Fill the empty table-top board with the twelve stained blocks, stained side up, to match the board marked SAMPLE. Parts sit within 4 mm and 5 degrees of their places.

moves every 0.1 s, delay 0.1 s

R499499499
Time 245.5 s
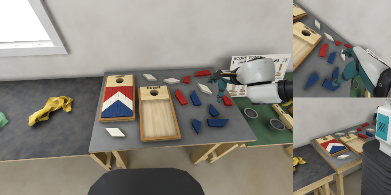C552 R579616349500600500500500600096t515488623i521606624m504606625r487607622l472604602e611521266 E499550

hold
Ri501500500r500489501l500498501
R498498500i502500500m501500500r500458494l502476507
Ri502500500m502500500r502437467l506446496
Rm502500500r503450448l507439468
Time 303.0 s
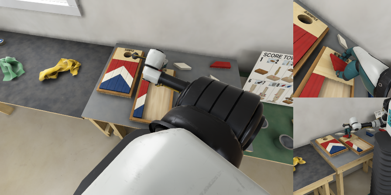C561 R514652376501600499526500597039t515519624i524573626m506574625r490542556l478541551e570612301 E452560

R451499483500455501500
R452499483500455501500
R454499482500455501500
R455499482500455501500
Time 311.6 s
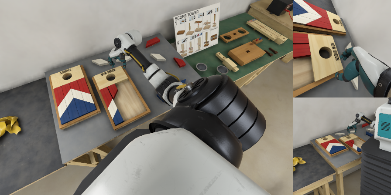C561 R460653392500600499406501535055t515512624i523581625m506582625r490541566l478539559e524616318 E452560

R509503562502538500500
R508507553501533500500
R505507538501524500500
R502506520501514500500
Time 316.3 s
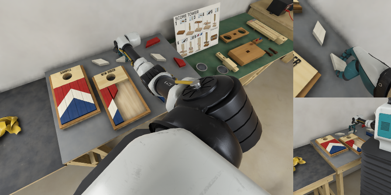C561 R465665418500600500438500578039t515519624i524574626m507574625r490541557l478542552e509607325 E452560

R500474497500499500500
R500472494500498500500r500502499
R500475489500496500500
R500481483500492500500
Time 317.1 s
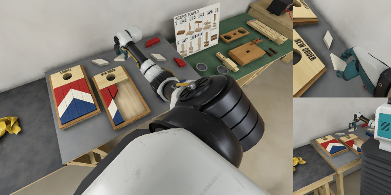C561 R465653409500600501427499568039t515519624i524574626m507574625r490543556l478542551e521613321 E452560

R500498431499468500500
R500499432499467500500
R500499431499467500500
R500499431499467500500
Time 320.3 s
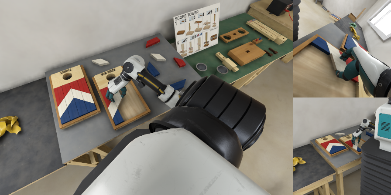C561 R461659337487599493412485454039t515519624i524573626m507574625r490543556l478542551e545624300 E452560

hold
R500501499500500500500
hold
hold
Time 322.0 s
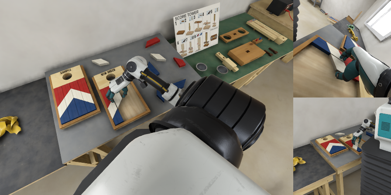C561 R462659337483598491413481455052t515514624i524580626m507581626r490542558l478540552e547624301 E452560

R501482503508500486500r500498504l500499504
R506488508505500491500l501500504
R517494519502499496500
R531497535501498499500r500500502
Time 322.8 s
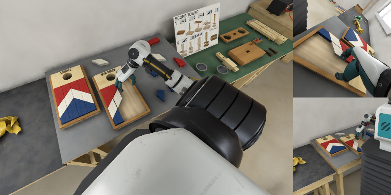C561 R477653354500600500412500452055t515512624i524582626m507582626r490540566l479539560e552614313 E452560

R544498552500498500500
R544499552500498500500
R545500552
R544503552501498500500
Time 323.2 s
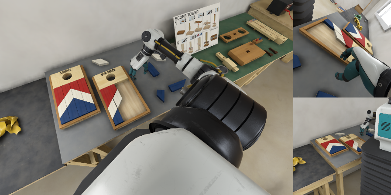C561 R494653373500600500414500450055t515512624i524582626m507582626r490540566l479539560e558602323 E452560

R539506545
R528507532500498500500
R517506517
R507503506
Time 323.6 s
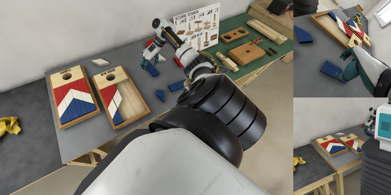C561 R509655390499600500415499448055t515512624i524582626m507582626r490540566l479539560e550598330 E452560

hold
R500498498501500499500
R499498498
R499499498
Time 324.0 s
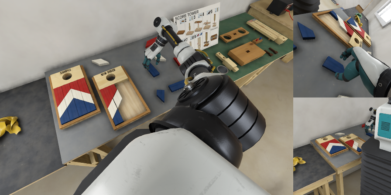C561 R511656392499600499415499447055t515512624i524582626m507582626r490540566l479539560e547597331 E452560

R499505498
R500512498
R500517498
R499517498t500501500m500499500
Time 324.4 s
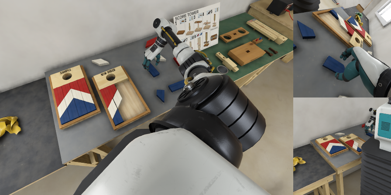C561 R511659392500600500415500447055t515512624i524582626m507582626r490540566l479539560e546598331 E452560

R499512498t500506500i500497500m500497500r500500499l500500499
R499506498t500501500i500500499m500499500r499500500l501500500
R500501498i500499500
hold
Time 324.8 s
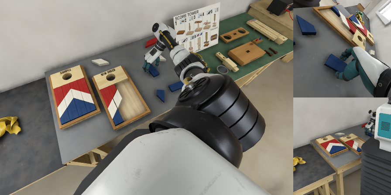C561 R511664392500600500415500447050t515515624i524580625m507580626r490540566l479539559e542599331 E452560

hold
Rt500505500i500495500m500494500r501500500
Ri500495500
Ri500495500m500494500
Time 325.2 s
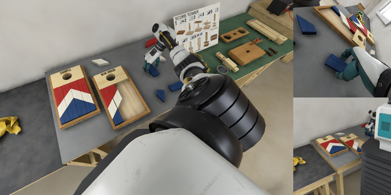C561 R511665392500600500415500447047t515516624i524578626m507578626r490540566l479539560e542599331 E452560

Rt500504500i500494500m500494500
Rt500499500i500494500m500499500
Rt500502499i500499499m500498499
Rt501509499i499498499m499497499r500500498l500500499
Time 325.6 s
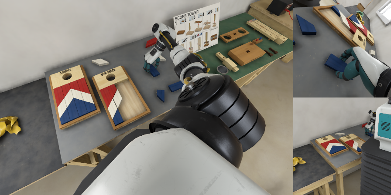C561 R511664392500600500415500447042t515516625i524573626m507574626r491540566l479539560e542599331 E452560

Rt501515498i499496499m499494498r500500497l500500497
R500498498t501516498i499494499m500493498
Ri500492499m500492498r499500497l501500497
Rr499500497
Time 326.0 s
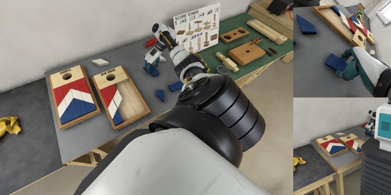C561 R511665392500600500415500447040t515519624i523574625m506573625r491540563l479539557e542599331 E452560

Rr500500497l500500498
Rr500500497l500500498
hold
Rr500501497l500501498
hold
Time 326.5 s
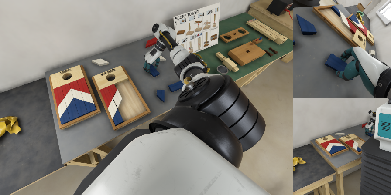C561 R511665392500600500415500448040t515519624i524573625m506573625r490540559l479539554e542599331 E452560

R501497498
Rr500501498l500501498
hold
hold
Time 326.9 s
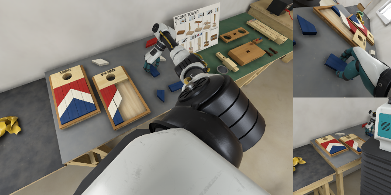C561 R511664392500600500415500448040t515518624i524573625m506573625r490541557l478541552e543599331 E452560

R500490498r499502499
R500482497
R499474497
R498472494500501500500
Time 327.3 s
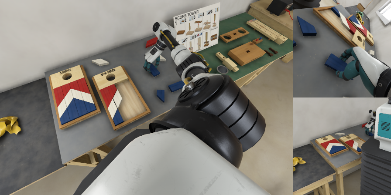C561 R511663392500600500415500447040t515518624i524573625m506573625r490543556l478541551e545599331 E452560

R496475491
R494482485
R486490471500501500500
R479494457
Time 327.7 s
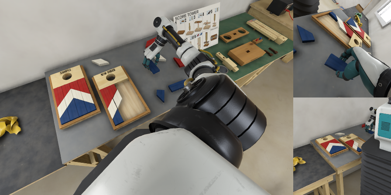C561 R510654389500600500414500448039t515518624i524573625m506573625r490543556l478541551e552597329 E452560

R473497443500501500500
R471498438500501501500
R469499436500502501500
R469499436499502501500
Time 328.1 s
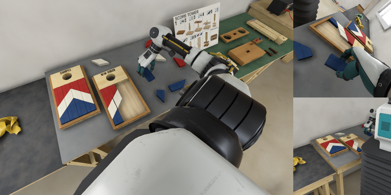C561 R501653372501600501414501449039t515518624i524573625m506573625r490543556l478541551e566595323 E452560

R468498437499502501500
R469498438
R468499438500502500500
R469499438500502500500
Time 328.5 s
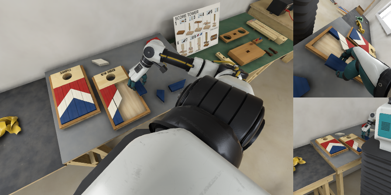C561 R490652351500600500413500451039t515518624i524573625m506573625r490543556l478541551e572598316 E452560

R470500440
R472501444499501500500
R476503452499501500500
R481504465500501500500
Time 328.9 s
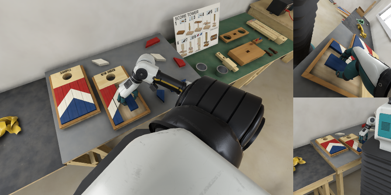C561 R478653327500600500412500453039t515518624i524573625m506573625r490543556l478541551e563618298 E452560

R488504478
R494502489
hold
hold
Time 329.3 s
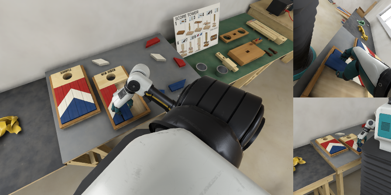C561 R473655317500600500411500454039t515518624i524573625m506573625r490543556l478541551e552628284 E452560

R499499500
hold
hold
R498499500
R497500501
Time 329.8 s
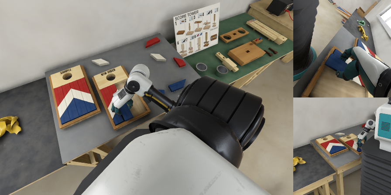C561 R473655317500600500411500454039t515518624i524573625m506573625r490543556l478541551e552628283 E452560

hold
hold
hold
R499504499
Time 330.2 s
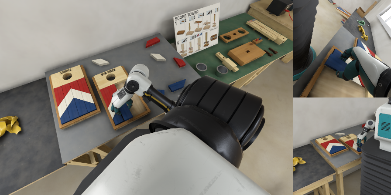C561 R472655317500600500411500454039t515518624i524573625m506573625r490543556l478541551e551628283 E452560

R498508500
R494509502
R490505504499500501500
R492503504497500506500
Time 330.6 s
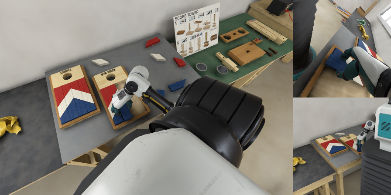C561 R471658318500600500411500454039t515518624i524573625m506573625r490543556l478541551e549629282 E452560

R498503504495500511500
R504504502493500514500
R505504502492500514500t499515497i498493499
R503503501494500510500
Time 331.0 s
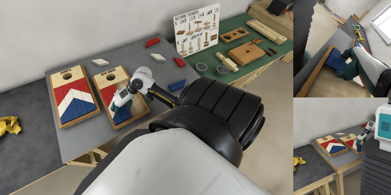C561 R470659319486599493412485454040t515518625i524573625m506573625r490543556l478541551e557625288 E452560

hold
hold
hold
hold
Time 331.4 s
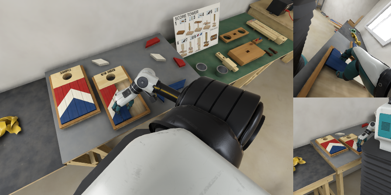C561 R470660319480597490414477455040t514518624i523573626m506573625r490543556l478541551e564620292 E452560

hold
Rt501514498i500494499m500494499
Rt500506499i500497499m500497499
Rt500499500i500501500m500501500
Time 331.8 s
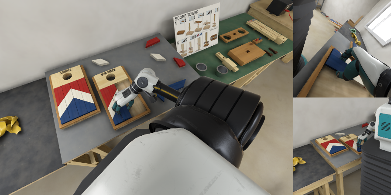C561 R470660319479597490414477455040t514518624i523573626m506573625r490543556l478541551e564620292 E452560

R499500500t500497500i500503500m500502500
Rt500496500i500505500m500504500
Rt500497500m500504500
Rt500498500m500504500
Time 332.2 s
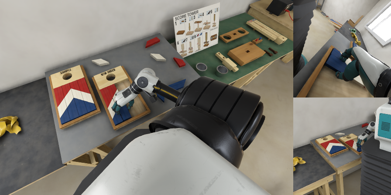C561 R471660319480597490414477455047t514514624i523577626m506576625r490543556l478541551e564620292 E452560

hold
Rt500499500i500503500m500503500r500499501l500500501
R498494499502500497500i500502500r500498504l500500503
R498488499504500493500t501499500i500503500m500503500l500499503
R499482500506503488500t501499500r500499507l501498505
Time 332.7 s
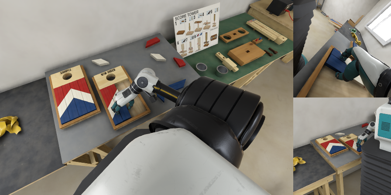C561 R471660319480597490414478455051t514513624i523580625m506579625r490542556l478541551e564620291 E452560

R502480503508509483500r500499505l501499503
R509484510506520485500r500500504l500500503
R517491518503532491500r500500502l500500502
R525497525501540496500r500500502
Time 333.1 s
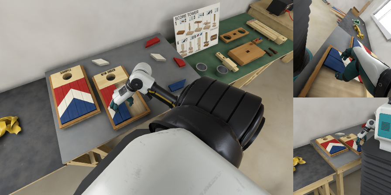C561 R472653321497600499407497464055t515512624i523582625m506582625r490540564l478540557e557625288 E452560

R527499527500543499500l501500501
R526499527501542500500l501500501
R525499526501541501500r500500501
R525498526501540500500
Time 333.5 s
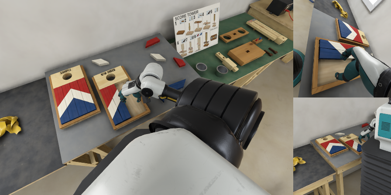C561 R482653330501600499401501516055t515512624i523582625m506582625r490540565l479540558e574614290 E452560

R526499527501540500500l500499501
R527500529501540500500
R528500530501541500500
R530500532500542500500
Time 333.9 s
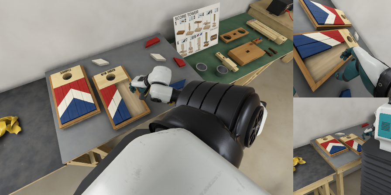C561 R493653341500600500422500562055t515512624i523582625m506582625r490540566l479539560e584605290 E452560

R532500533500543499500
R534500535500543499500
R535500536500543499500
R536499538501543499500
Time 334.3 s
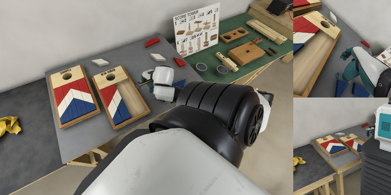C561 R505653352499600499465501594055t515512624i523582625m506582625r490540566l478539560e586599295 E452560

R538499540501543499500
R541499542500543499500
R544499545500543499500
R546499548500543499500
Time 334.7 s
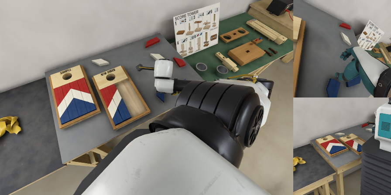C561 R519653366499600500519500598055t515512624i523582625m506582625r490540566l478539560e586593304 E452560

R548499549500542499500
R550498550500540499500
R551498551500538499500
R549500550500533499500
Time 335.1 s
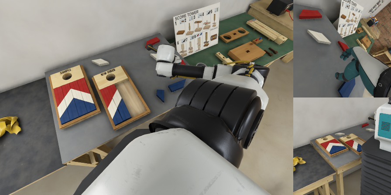C561 R537653384499600500567501574055t515512624i523582625m506582625r490540566l478539560e582590313 E452560

R548504548500529499500
R541507540500523499500
R530509528500516500500
R517507516500508500500
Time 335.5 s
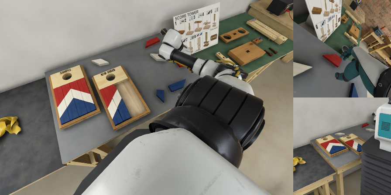C561 R556654402499600500590501543055t515512624i523582625m506582625r490540566l478539560e570598318 E452560

R507503506500503499500
R501500501
hold
hold
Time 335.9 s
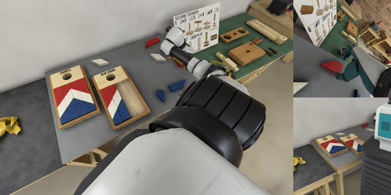C561 R560656406500600499593501536055t515512624i523582625m506582625r490540566l478539560e564601320 E452560

hold
hold
R500498498
R501498498
hold
